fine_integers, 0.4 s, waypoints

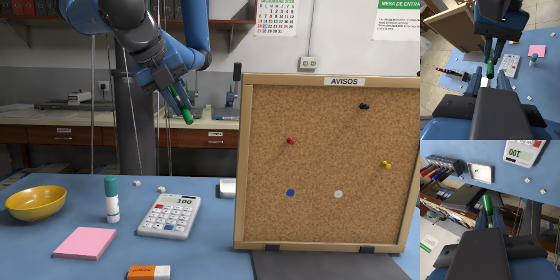R 492 199 231, -40 45 -80, 0 -87 -49, 16. L 423 177 274, 76 31 -57, -1 -87 -49, 36. Base. Camera 1082 193 309, -96 12 -26, 11 99 2
49197,19927,23122,-25819,-1363,5419,1645,42318,17701,27421,-24213,3012,-11073,3602,0,0,0

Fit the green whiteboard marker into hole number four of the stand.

49201,19928,23123,-25817,-1364,5424,13,44504,18557,25813,-24218,3014,-11084,3602,-3,-2,0
